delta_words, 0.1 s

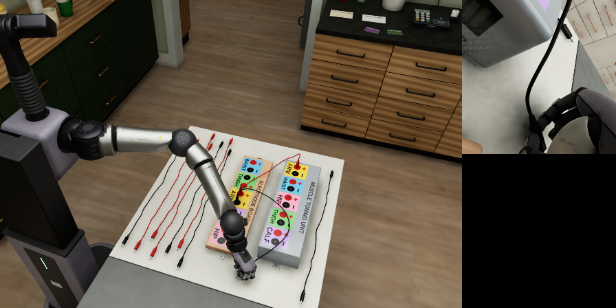R 42 1180 660, -26 96 -8, 73 14 -67, 0, tips 17 30 89, 16 47 91, 6 37 57, -8 34 51. Base. Camera 1185, 0 69 72, 100 -1 0

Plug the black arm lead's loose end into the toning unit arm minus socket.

R right 0t502523483i505479484m500500498r500500498 B500500500
